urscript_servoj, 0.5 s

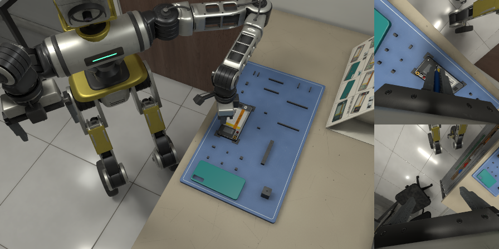R joints 155 36 -120 94 -41 101 -131, 359 -183 382, 0 0 -100, 0 100 0, 110. L joints 79 79 -84 130 -94 88 -61, 321 299 64, 0 0 -100, -93 38 0, 12. Torso joints 344. Base. Camera 910 -45 1059, -52 19 -83, 40 92 -4
servoj([2.7066, 0.6341, -2.1017, 1.6479, -0.7077, 1.7653, -2.2905]) # right
rq_move(0) # right
servoj([1.3782, 1.3798, -1.4589, 2.2721, -1.6468, 1.5348, -1.0670]) # left
rq_move(227) # left
set_torso([0.344])
set_base([0.000, 0.000, 0.0000])

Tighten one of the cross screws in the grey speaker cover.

servoj([1.3249, 1.3800, -1.4018, 2.2731, -1.6519, 1.5433, 0.1033]) # left
rq_move(233) # left
